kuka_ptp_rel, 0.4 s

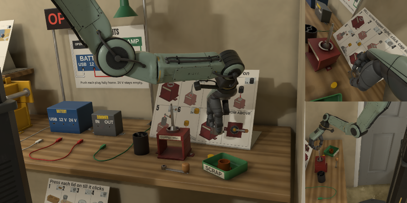R joints 35 21 65 36 -78 -81, 589 -203 107, 0 0 -100, 76 65 0, 28, tips 19 31 148, 31 78 150, 8 78 149, -14 50 68. Torso joints 830. Camera -367 -731 494, 74 63 -25, 63 -77 -8

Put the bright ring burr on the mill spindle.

PTP_REL {A1 -2.16, A2 -6.98, A3 21.01, A4 -2.31, A5 -7.61, A6 13.79}
GRIP(13.5)
